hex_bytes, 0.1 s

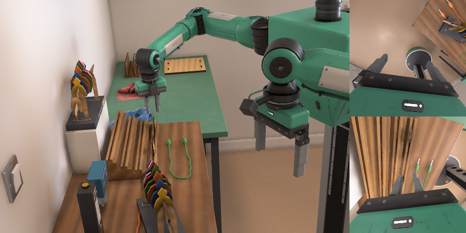R -136 700 1550, 0 100 -1, 93 0 37, 28. L 179 477 781, -1 100 1, -47 -1 89, 110. Camera 852, -3 43 90, 100 7 0

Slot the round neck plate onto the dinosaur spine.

91183F8768047F68CEBE68007FF800800800800000
